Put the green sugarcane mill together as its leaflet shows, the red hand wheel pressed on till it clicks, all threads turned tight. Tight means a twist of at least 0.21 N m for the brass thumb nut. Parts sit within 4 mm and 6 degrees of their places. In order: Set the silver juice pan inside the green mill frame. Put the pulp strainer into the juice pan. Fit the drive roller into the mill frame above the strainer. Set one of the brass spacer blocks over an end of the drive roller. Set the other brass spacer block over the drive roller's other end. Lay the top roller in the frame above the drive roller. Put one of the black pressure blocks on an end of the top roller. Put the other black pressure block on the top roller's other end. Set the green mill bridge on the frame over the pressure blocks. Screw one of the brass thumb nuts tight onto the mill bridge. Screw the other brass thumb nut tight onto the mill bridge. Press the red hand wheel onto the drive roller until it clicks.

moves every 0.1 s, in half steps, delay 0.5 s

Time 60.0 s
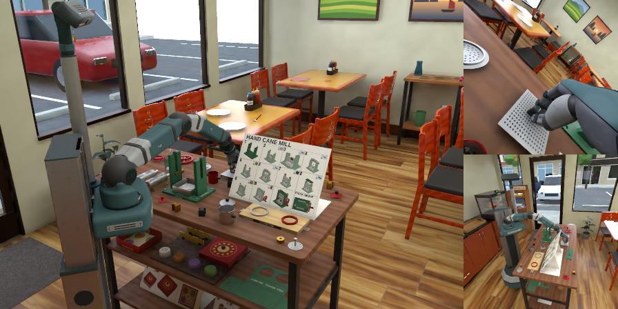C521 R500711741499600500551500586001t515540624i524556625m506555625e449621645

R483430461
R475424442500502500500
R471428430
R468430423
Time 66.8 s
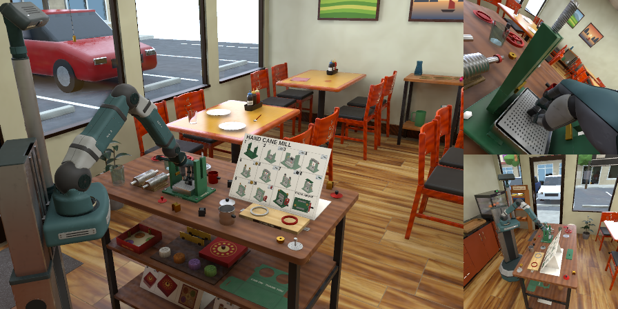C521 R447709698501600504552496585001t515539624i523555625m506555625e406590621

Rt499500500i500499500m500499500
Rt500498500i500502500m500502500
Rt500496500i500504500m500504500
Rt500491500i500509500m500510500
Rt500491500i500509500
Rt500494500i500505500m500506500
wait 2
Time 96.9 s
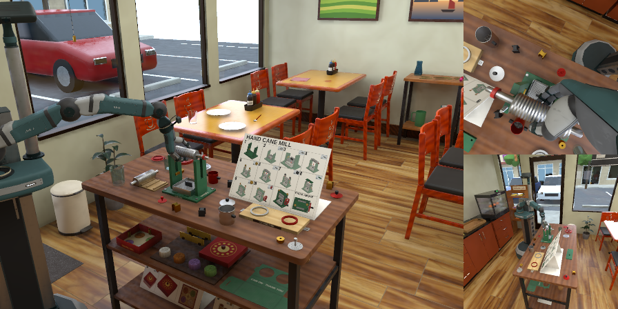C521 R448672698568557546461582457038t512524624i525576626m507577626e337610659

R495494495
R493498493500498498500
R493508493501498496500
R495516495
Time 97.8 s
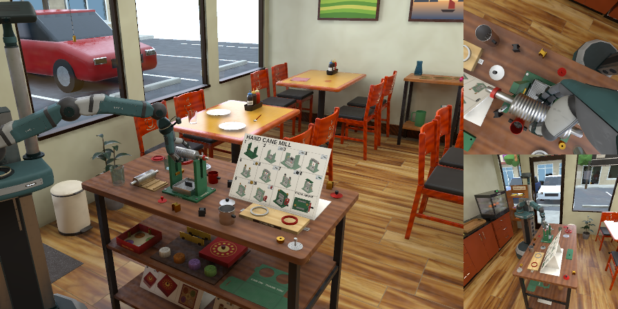C521 R448674698569556547463582457038t512524624i525576626m507577626e337609659

R494540497
R494536497
R496528497
R497520496
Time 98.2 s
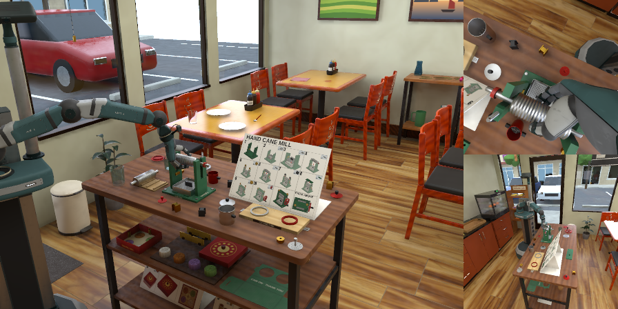C521 R448684698569556547463582457038t512524624i525576626m507577626e338613660

R495512495i496471491
R494504497
hold
hold
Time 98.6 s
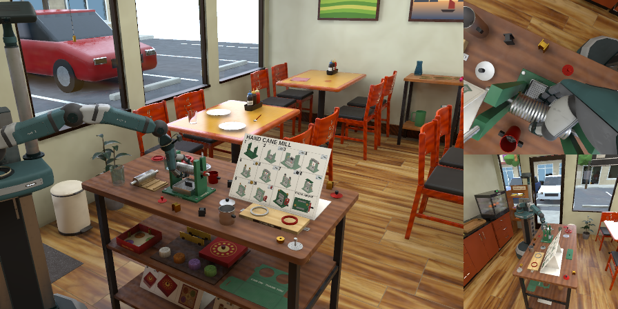C521 R448694698569556547463582457038t512524624i525576626m507577626e340617660

R496492497500500500500
hold
hold
hold
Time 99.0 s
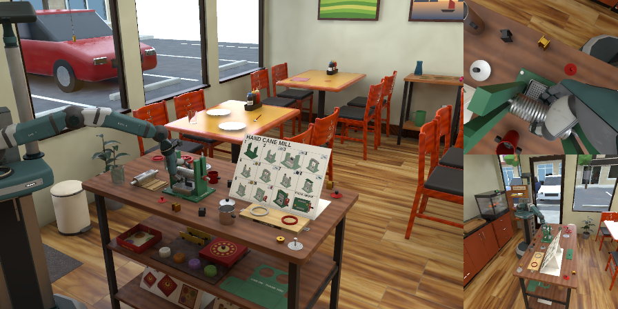C521 R448698698569555547463583457038t512524624i524576626m507577626e340618660

R496498499t504526492i498482496m500483495
Rt501505499i500497499m500497499
Rt500498500i500502500m500502500
Rt500497500i500504500m499504500
Rt501489500i500507500m500506500
Rt502486500i499510500m500509499
Rt502491500i500506499
Rt502497500i500499500m500500499
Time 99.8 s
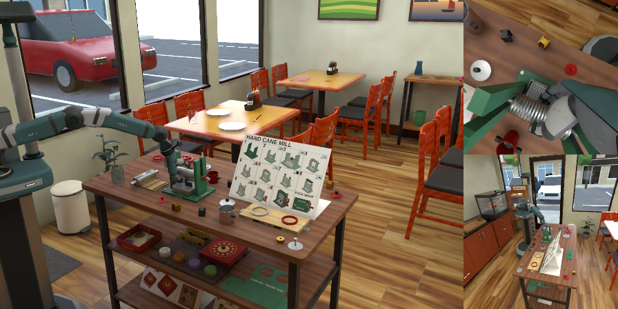C521 R448698698569555547463583457040t512523624i524577626m507578626e340618660

R500500500i500495500m499495500
hold
Rm500497500
hold
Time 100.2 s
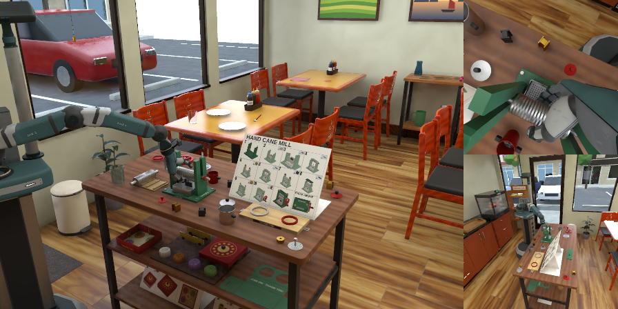C521 R448697698569555547463583457060t513512624i524586626m507586626e340618660

hold
hold
hold
R502502500
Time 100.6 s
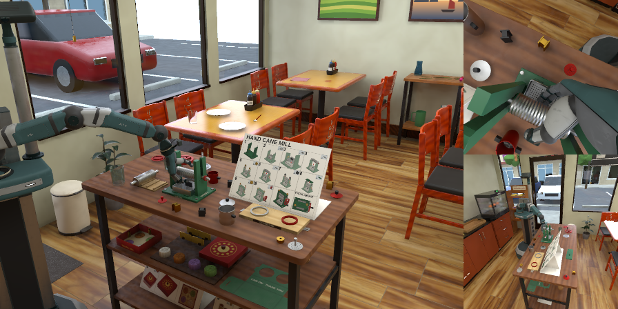C521 R448698698569555547463583457057t515511624i524583626m507582626e340618660

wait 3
R489492492
R476486485t500505501i500495500m500495500
R467480475498498500500
R466478469499496496500i500495500m500495500
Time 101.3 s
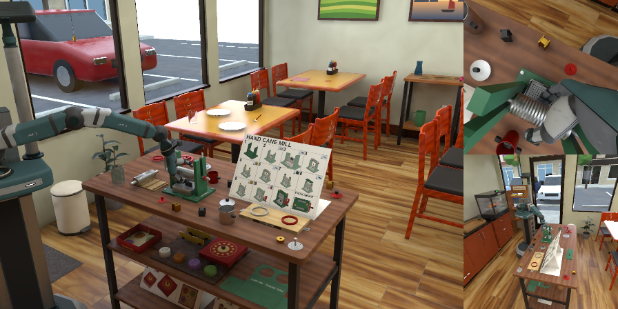C521 R448698698569555547463582457057t515511624i524583626m507582626e340619660

R473486464497488492500t500504500i500496500m500497500
R479496461494482487500t501504499m500497499
R485504462492480485500t501515497i499492499m500492498
R489506464492480483500t500504499i500497499m500497499
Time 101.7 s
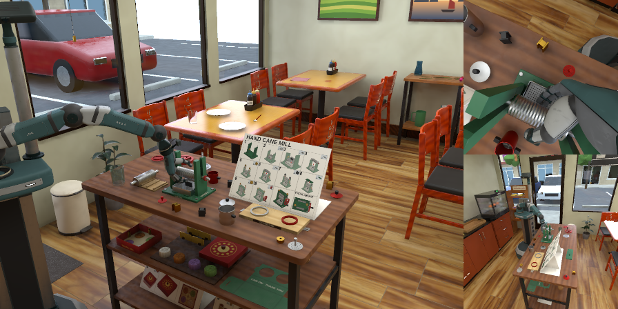C521 R445696696569555547463583457052t515513624i524580626m507580626e338611659

R490506466490480483500t500498501i500501500m500501501
R491506464490480483500m500504501
R491508464488480482500
R491508464488480482500t500498500
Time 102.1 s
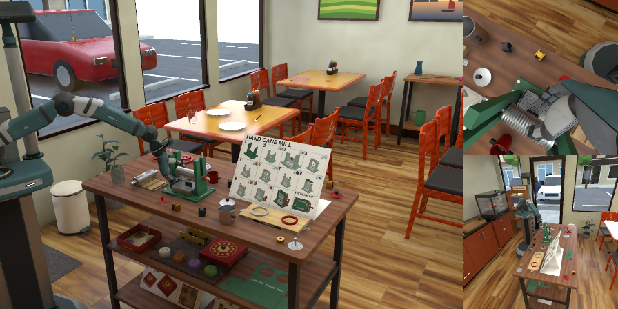C521 R439694688568551552474584451042t515518624i524575626m507575625e334600655

R491508464488482482500
R491506464486482482500
R491506464486482484500
R490506466486484484500
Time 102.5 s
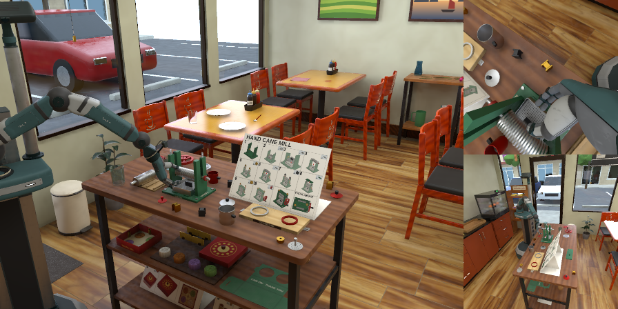C521 R437695682566546559493582443040t515519625i523575625m507575625e332596651

R490506466484484482500
R491506464484484482500
R490506466482484483500
R490506466482484483500
